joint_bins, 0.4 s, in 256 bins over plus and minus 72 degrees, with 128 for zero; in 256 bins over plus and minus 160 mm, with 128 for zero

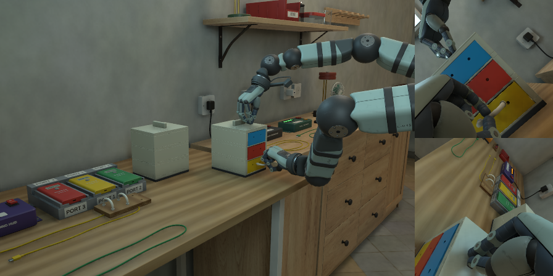R joints 114 7 31 45 1 -51 -59, 676 -79 175, 0 -1 -100, 51 86 0, 0, tips 12 33 104, 18 41 105, 4 40 105, -10 42 102. L joints 85 7 39 83 -46 57 -79, 611 -59 41, 68 -35 -64, -63 17 -76, 0, tips 15 -31 90, 16 -44 92, 5 -38 54, -9 -36 48. Torso joints 678. Base. Camera 266 1065 399, 43 -87 -23, -90 -44 0

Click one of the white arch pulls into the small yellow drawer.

128 128 128 128 128 128 128 0 128 128 128 128 128 128 128 128 128 128 128 128 127 128 128 127 129 127 129 2 128 128 128 128 128 128 128 128 128 128 128 128 128 128 128 128
